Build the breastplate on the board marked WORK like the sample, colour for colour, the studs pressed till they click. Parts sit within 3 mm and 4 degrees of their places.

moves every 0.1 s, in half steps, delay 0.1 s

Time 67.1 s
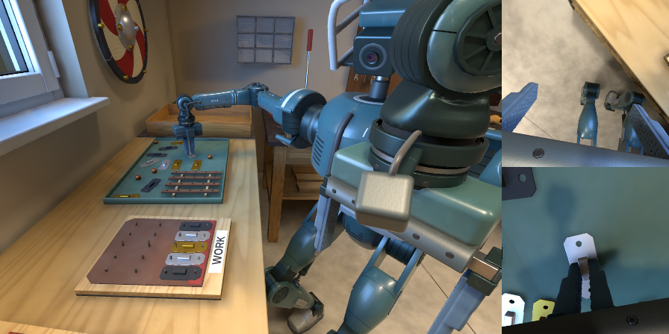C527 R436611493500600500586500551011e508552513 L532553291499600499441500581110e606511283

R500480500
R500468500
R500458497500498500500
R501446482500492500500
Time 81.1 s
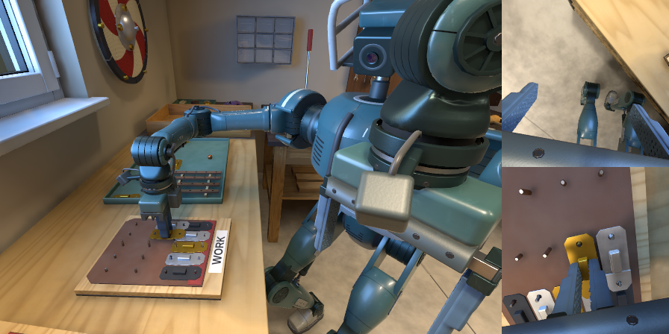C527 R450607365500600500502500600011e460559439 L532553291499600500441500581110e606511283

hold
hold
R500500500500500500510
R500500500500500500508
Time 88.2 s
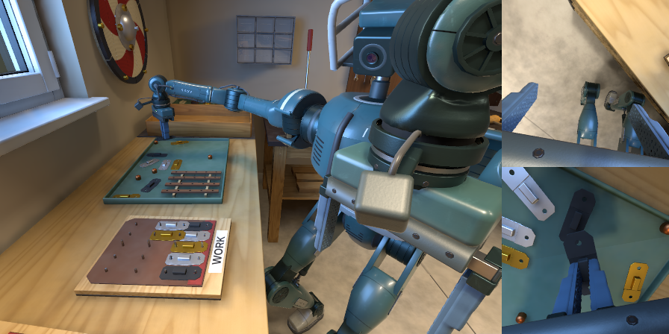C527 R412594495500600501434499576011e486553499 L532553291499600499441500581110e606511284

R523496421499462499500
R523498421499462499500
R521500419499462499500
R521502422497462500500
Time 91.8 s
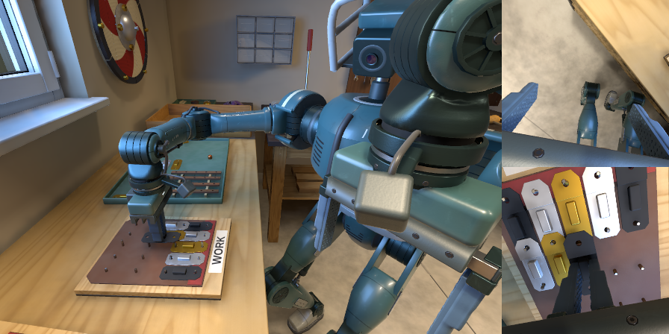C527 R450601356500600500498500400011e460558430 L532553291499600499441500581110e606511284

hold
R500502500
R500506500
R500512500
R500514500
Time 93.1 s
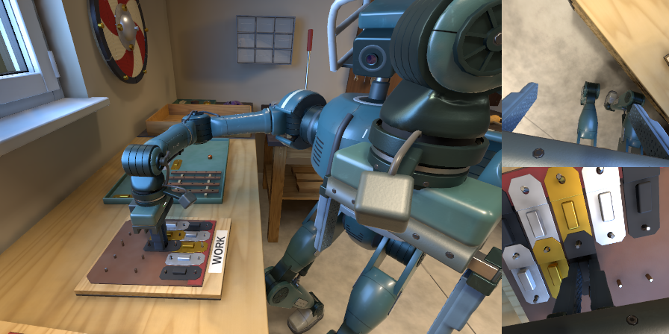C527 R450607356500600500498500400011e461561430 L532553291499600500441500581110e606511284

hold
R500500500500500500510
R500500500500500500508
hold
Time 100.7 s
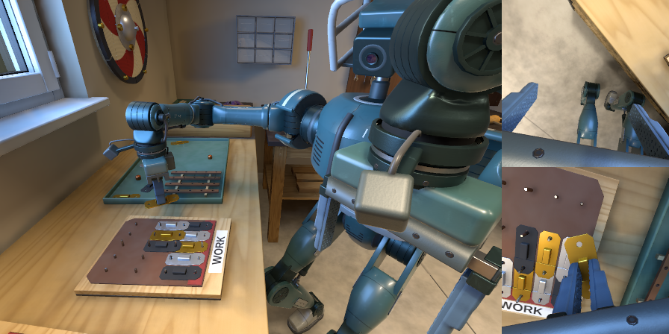C527 R444592377500600500459500591011e460555451 L532553291499600499441500581110e606511284

R518508400499538501500
R517516404499536501500
R514528412500534500500
R513536425500532500500
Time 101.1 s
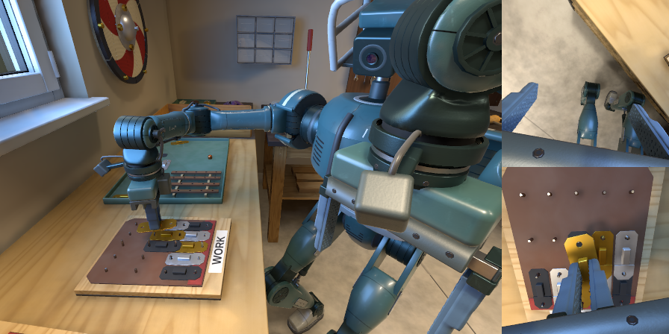C527 R448595356500600500485500599011e460555431 L532553291499600499441500581110e606511284

R509540452500526500500
R504536476499518501500
R501524493
R501508499500502500500
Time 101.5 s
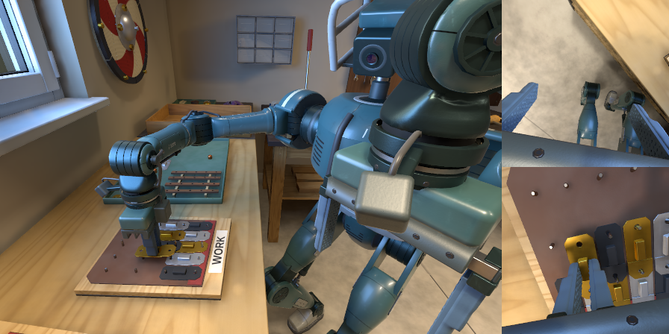C527 R450602347500600500502500600011e462558420 L532553291499600499441500581110e606511284

hold
R500498500500500500500
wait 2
R499504501
R500508500
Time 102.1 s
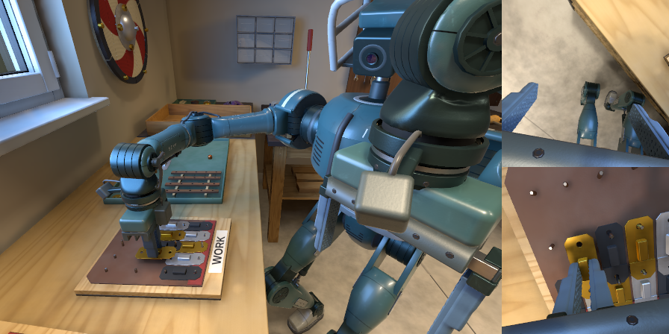C527 R450603347500600500502500600011e462559420 L532553291499600500441500581110e606511284

R500514500
R500514500
R500514500
R500514500
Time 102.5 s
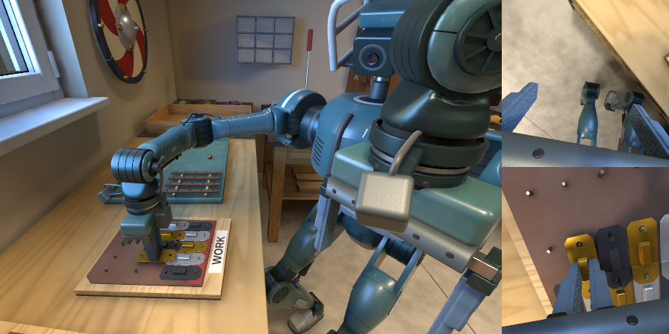C527 R449605347500600500502500600011e462560421 L532553291499600500441500581110e606511284

R500510500
R500506500
hold
hold
R500502500500500500510
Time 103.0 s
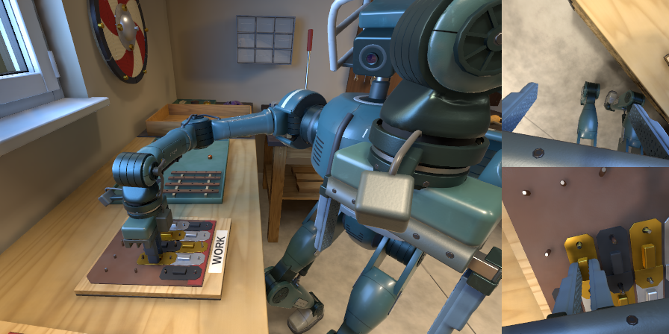C527 R449607347500600500502500600011e463561421 L532553291499600499441500581110e606511284

R500502500500500500508
hold
hold
R500498500
R500490500
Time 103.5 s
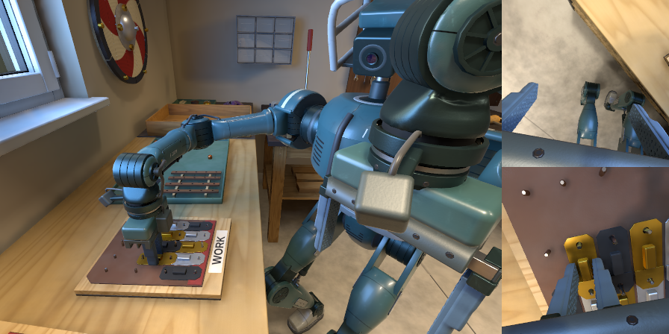C527 R449607347500600500502500600019e462561421 L532553291499600500441500581110e606511284

R500480500
R500468500
R499460504500498500500
R494454525500488500500
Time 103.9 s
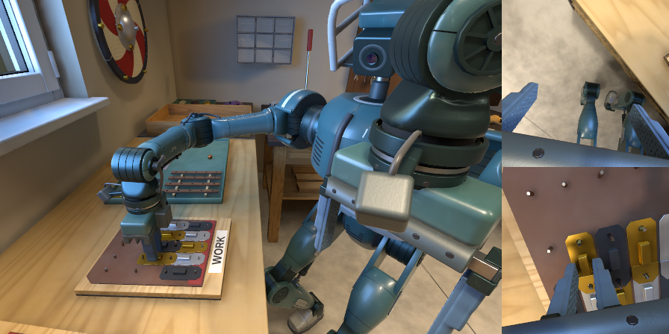C527 R449603347500600500502500600019e462558421 L532553291499600500441500581110e606511284

R486454551500476500500
R479464578500466500500
R474476596500462500500
R472488607500460500500
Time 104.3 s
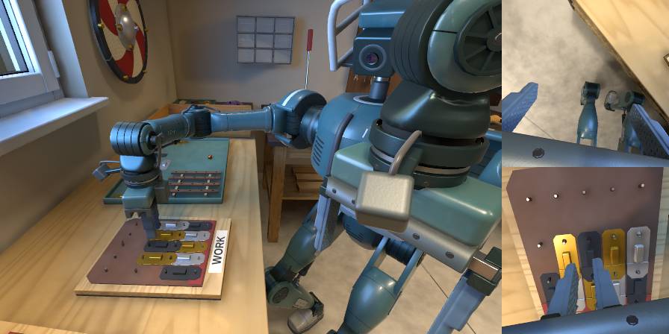C527 R447595357499600500487500599019e460556429 L532553291499600500441500581110e606511284

R470496609501460499500
R470500609501460499500
R472500607500460500500
R472500607500460500500
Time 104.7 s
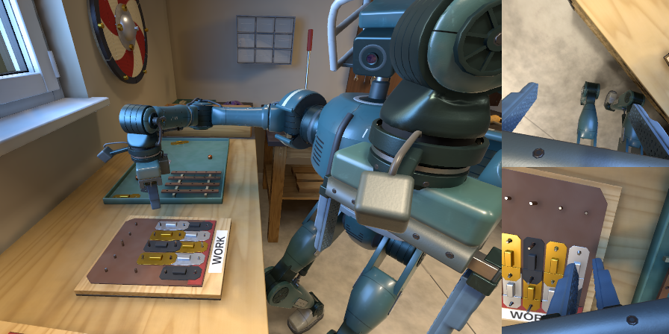C527 R440593383500600500456500590019e461556455 L532553291499600500441500581110e606511284

R472502607501460499500
R470502606501460499500
R469500607500460500500
R470498609500460500500
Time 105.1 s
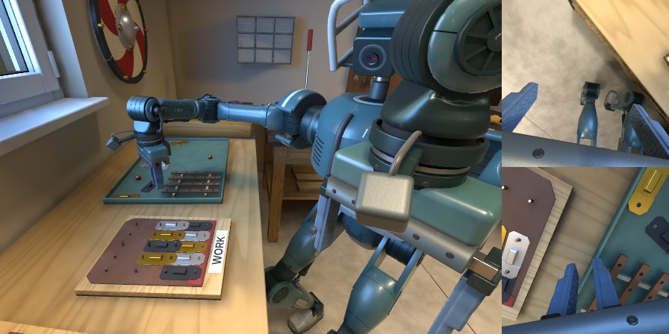C527 R434593405500600500432500573019e466556473 L532553291499600500441500581110e606511284

R472500607500460500500
R470500606500460500500
R469500607500458500500
R470500609500458500500
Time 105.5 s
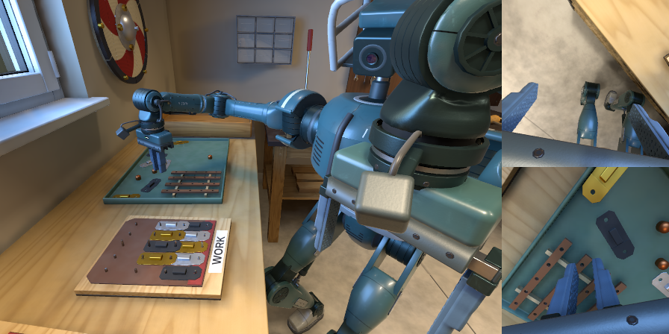C527 R428593425500600500416500554019e472556484 L532553291499600500441500581110e606511284

R472502607500460500500
R470506606501460501500
R470514603501460501500
R474526596500462500500
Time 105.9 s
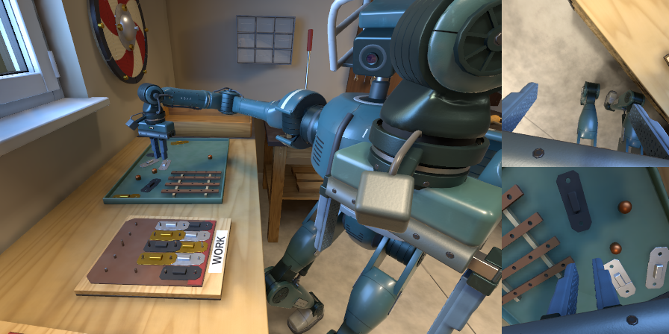C527 R422594448500600500404500527019e480555493 L532553291499600500441500581110e606511284

R477540585500464500500
R484544555501470501500
R493542527501480501500
R499524507500490500500
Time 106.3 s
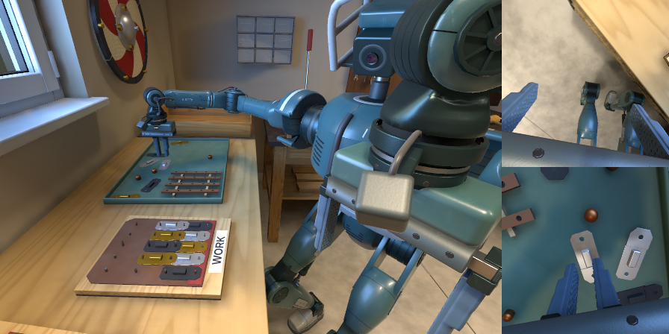C527 R417601466500600500400500502019e484555498 L532553291499600500441500581110e606511284

R500508503500496500500
hold
hold
R500508497
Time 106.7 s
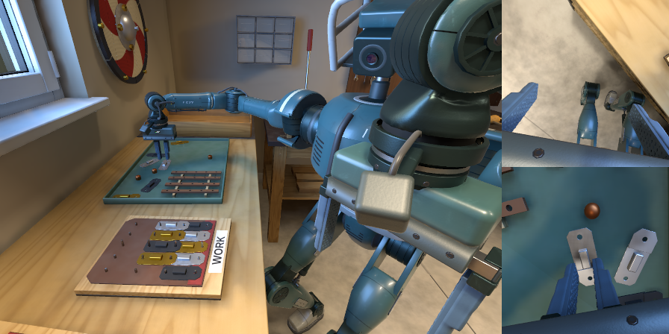C527 R417604467500600500400500497019e485555498 L532553291499600500441500581110e606511284

R500516497
R500522497
R500524500
R500520500
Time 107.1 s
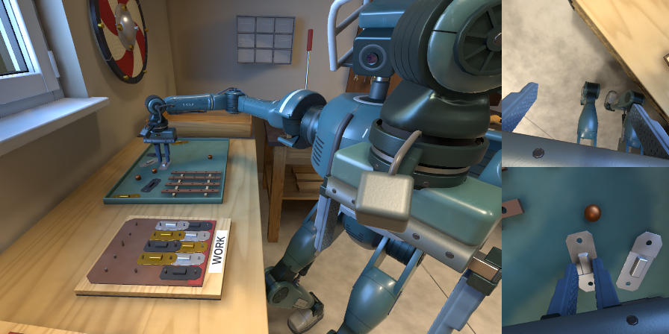C527 R417608466500600500400500497019e485555498 L532553291499600499441500581110e606511284

R500514500
hold
R500504500
R500502500500500500481
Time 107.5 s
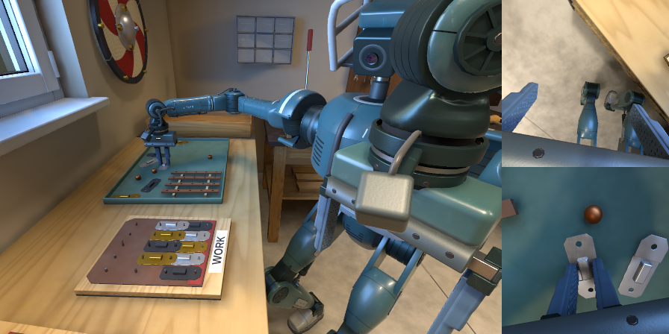C527 R417610466500600500400500497019e485555498 L532553291499600499441500581110e606511284

hold
hold
hold
hold
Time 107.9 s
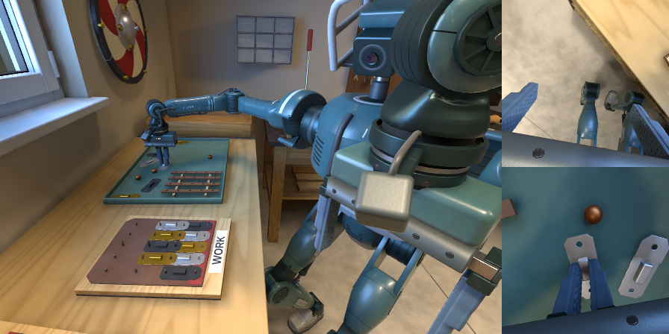C527 R417610466500600500400500497011e485555498 L532553291499600499441500581110e606511284

hold
R500490500
R500480500
R500468500
R500458497500502500500
R504446482500512500500
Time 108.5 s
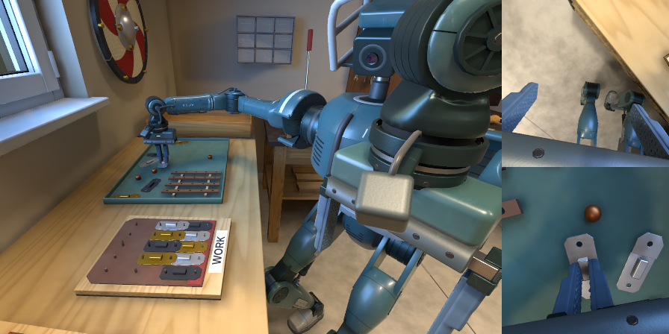C527 R417607466500600500400500497011e485555498 L532553291499600499441500581110e606511284

R510438462500522500500
R517448432501530499500e479494482
R523464410501534499500e472496475
R526480395500536500500e468498467
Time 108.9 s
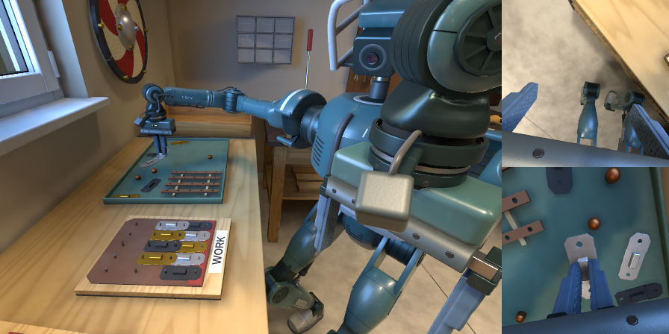C527 R419595459500600500401500511011e482554496 L532553291499600499441500581110e606510284

R527490394500538500500e468502465
R528496393499538499500e463502458
R528500393499538499500e462504453
R527500391500538500500e462506445
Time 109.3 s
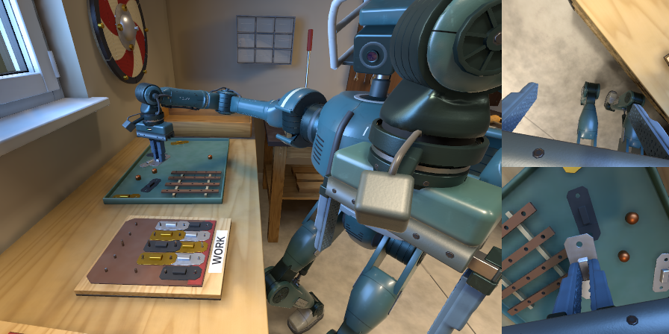C527 R425592436500600500407500537011e476554488 L532553291499600499441500581110e606510284

R527500391500538500500e462502442
R527500394500536500500
R527500394500536500500
R527500394500538500500
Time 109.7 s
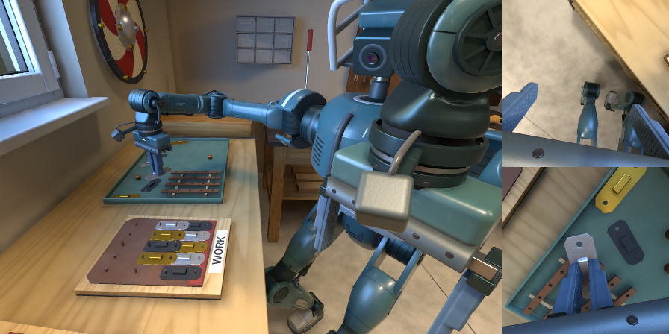C527 R431592413500600500420500561011e468555476 L532553291499600499441500581110e606511284

R527500394500538500500
R527500394500538500500
R527500391500536500500
R527500391499536501500
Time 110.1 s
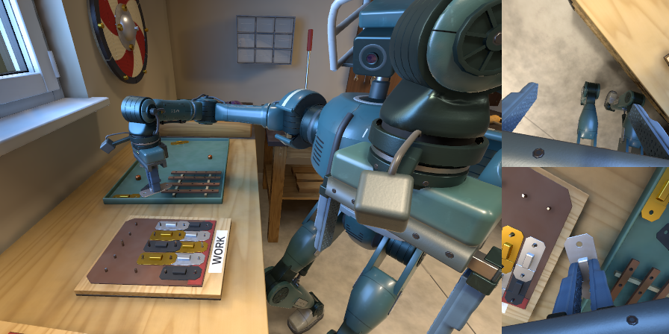C527 R436592391500600501440500580011e462555458 L532553291499600499441500581110e606511284

R527500394499538501500
R527500394500538500500
R526502393500536500500
R527506391499536501500
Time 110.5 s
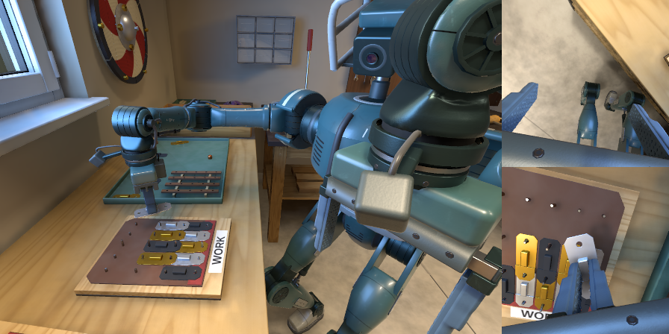C527 R443592365500600501466499594011e460555433 L532553291499600499441500581110e606511284

R526514395499536501500
R524526405499536501500
R520538418500532500500
R513542448500524500500
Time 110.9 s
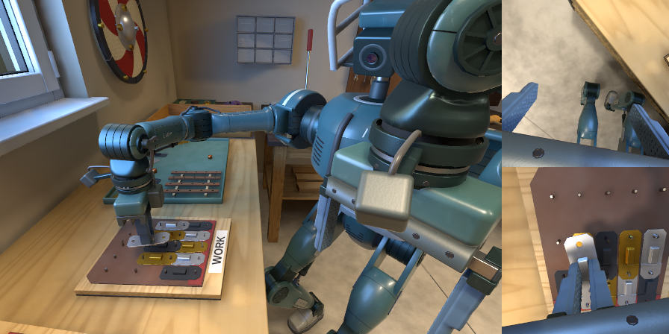C527 R448595346500600500489500599011e463555418 L532553291499600499441500581110e606511284

R506540475499516501500
R501524493497510500500
R501508499
R500500500500500500500
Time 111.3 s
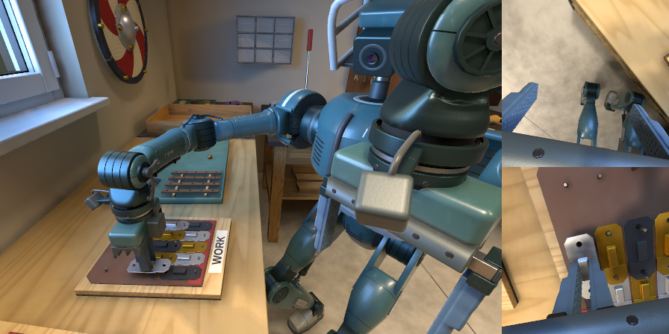C527 R449603339500600500502500600011e466558411 L532553291499600499441500581110e606511284

R500500500
hold
R500502500
R500508500
R500512500
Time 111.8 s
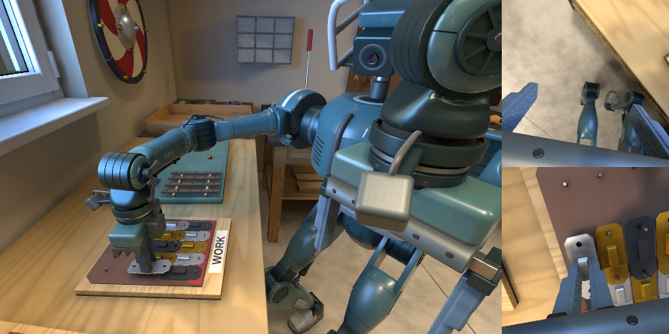C527 R449603338500600500503500600011e466558411 L532553291499600500441500581110e606511284

R500514500
R500514500
R500514500
R500510500
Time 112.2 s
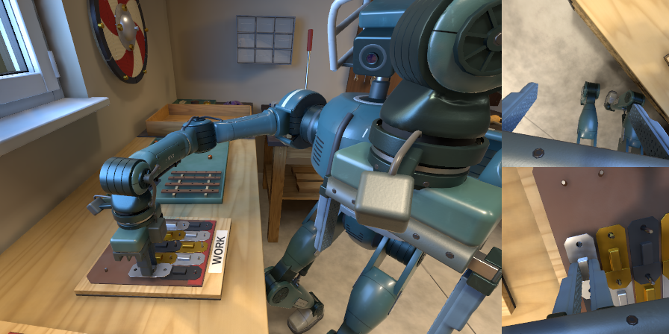C527 R450606338500600500502500600011e466560411 L532553291499600500441500581110e606511284

R500506500
hold
hold
R500502500500500500510
R500502500500500500508
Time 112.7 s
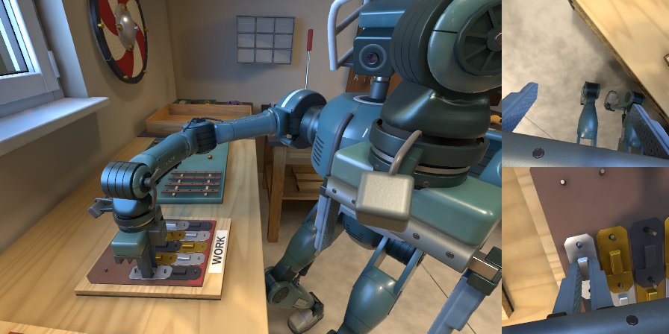C527 R449607338500600500502500600011e466560411 L532553291499600499441500581110e606511284

hold
hold
R500494500
R500486500
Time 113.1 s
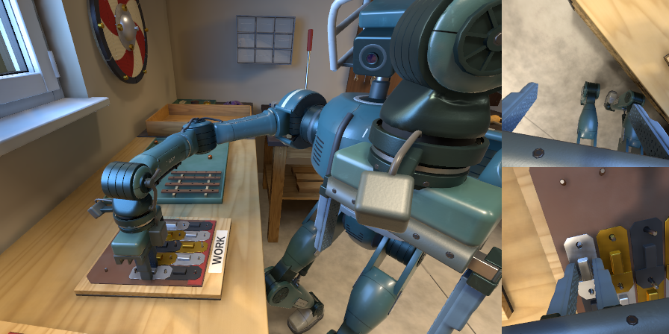C527 R449607338500600500502500600019e466561411 L532553291499600500441500581110e606511284

R500474500
R500464500
R497456514500498500500
R493450538
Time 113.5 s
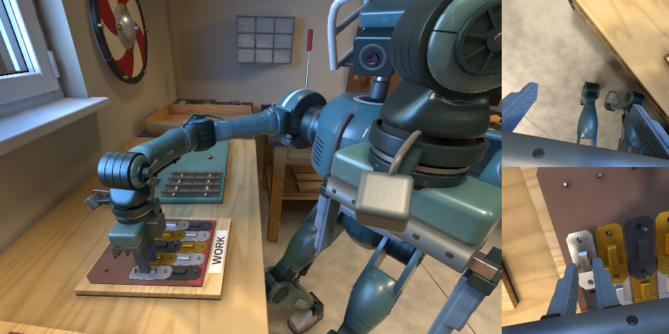C527 R449601338500600500502500600019e466558411 L532553291499600500441500581110e606511284

R487456572500496500500
R483470596500494500500
R482486609501494499500
R482494615501494499500
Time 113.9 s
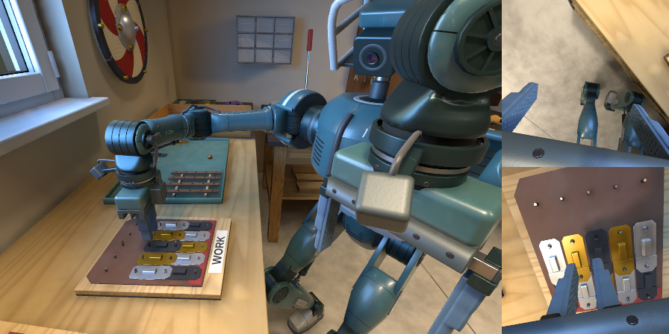C527 R447593354499600500499500600019e461555424 L532553291499600500441500581110e606511284

R480498616501494499500
R480500616501494499500
R480500613501494499500
R480500613500494500500
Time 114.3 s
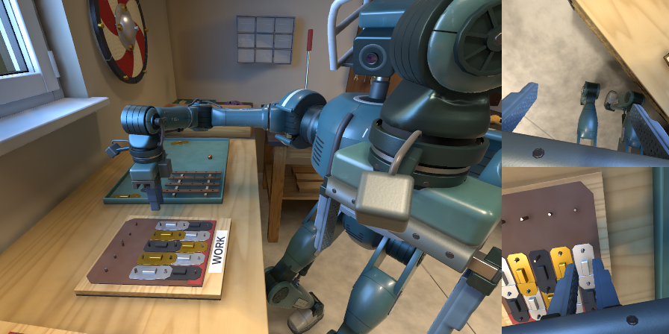C527 R442593379500600500495500600019e460556446 L532553291499600500441500581110e606511284

R480500613500494500500
R482500612501494499500
R480500613501494499500
R480500613500494500500
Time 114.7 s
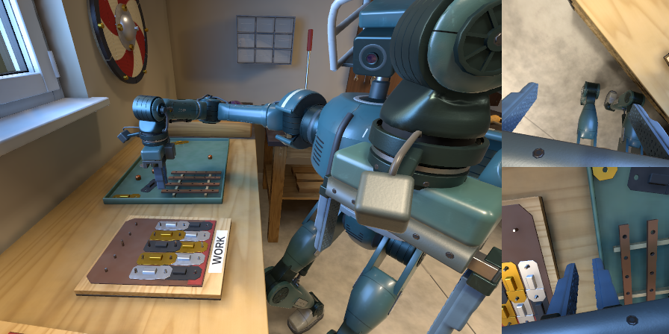C527 R438593406500600500490500599019e466557473 L532553291499600500441500581110e606511284

R480500613500494500500
R480500613500494500500
R480500613500494500500
R480500613500494500500
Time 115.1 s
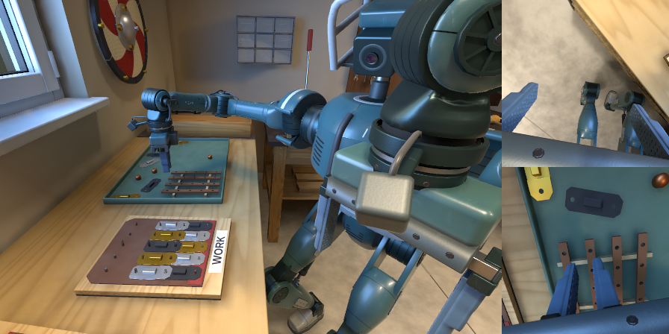C527 R434593427500600499486501599019e474556486 L532553291499600500441500581110e606511284

R479500615
R479500615501496499500
R480500613501494501500
R480500613501494501500
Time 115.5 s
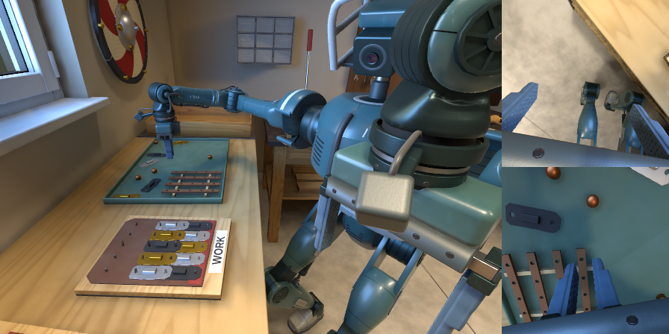C527 R430593451500600500482500598019e484554498 L532553291499600500441500581110e606511284

R479500612500494500500
R477500613500494500500
R480500613501494501500
R480500613501494501500
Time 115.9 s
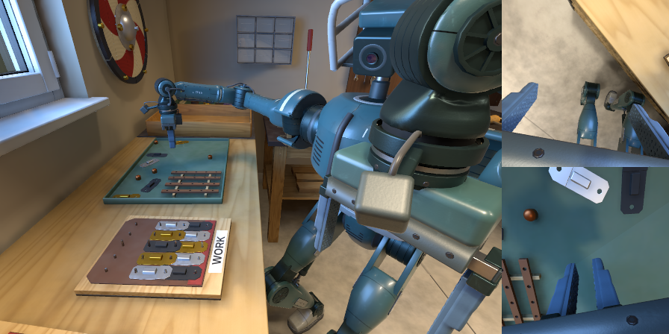C527 R425593475500600499478501598019e492552504 L532553291499600500441500581110e606511284

R479500615501494501500
R479500615500494500500
R480502613500494500500
R479508612501494501500
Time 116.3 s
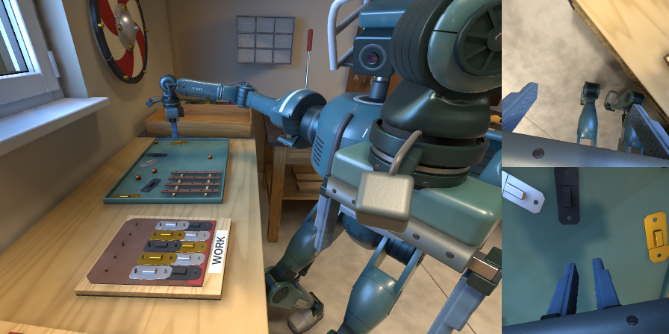C527 R421593499500600499474501596019e495551506 L532553291499600500441500581110e606511284

R479520606503494500500
R482534598503494500500
R486542574501494501500
R491544542501496501500
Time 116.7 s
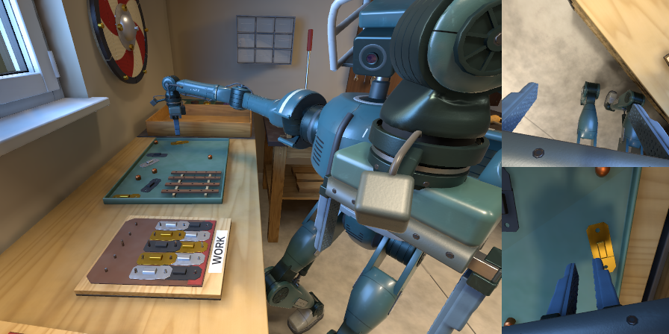C527 R418599522500600499469501595019e489553502 L532553291499600500441500581110e606511284

R494534517
R497518506
hold
hold
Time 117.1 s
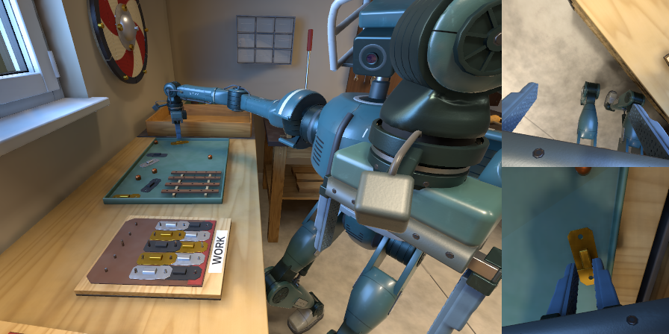C527 R417604525500600500469500595019e488554501 L532553291499600500441500581110e606511284

hold
R497508500
R497516500
R499524499
R500528500
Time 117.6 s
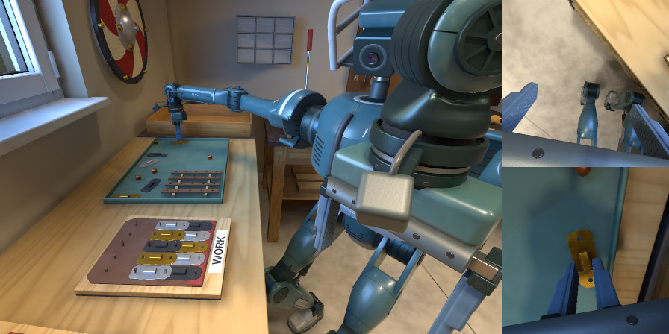C527 R417606525500600500469500595019e488554501 L532553291499600499441500581110e606511284

R500522500
R500514500
R500506500
hold
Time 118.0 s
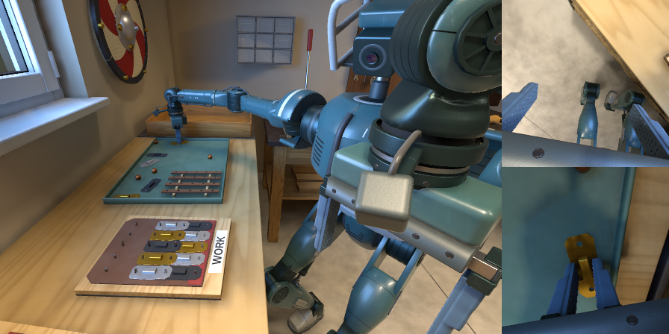C527 R417610525500600500469500595019e488554501 L532553291499600500441500581110e606511284

R500502500
R499502499500500500481
R500500500
hold
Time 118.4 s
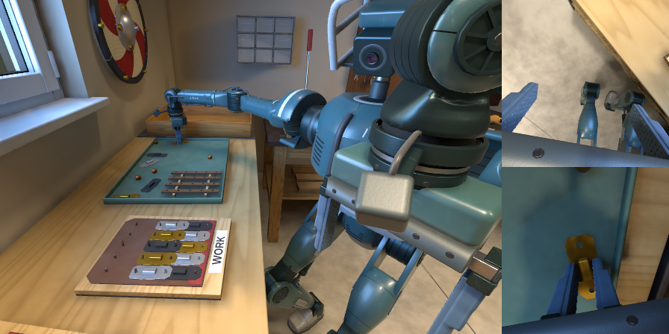C527 R416611525500600500469500595016e488555501 L532553291499600499441500581110e606511284

hold
hold
hold
R500492500
R500480500
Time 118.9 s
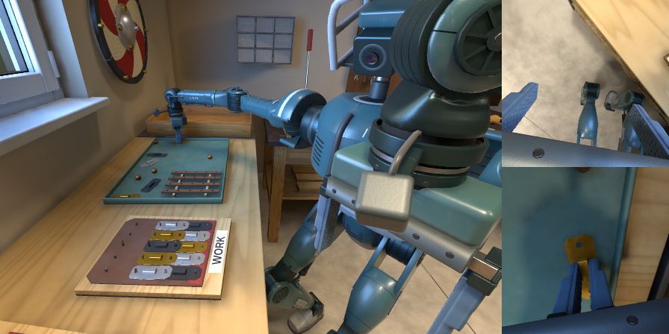C527 R417610525500600500469500595011e488554501 L532553291499600499441500581110e606511284

R500468500
R500458497
R503446480500502500500
R504436456500504500500
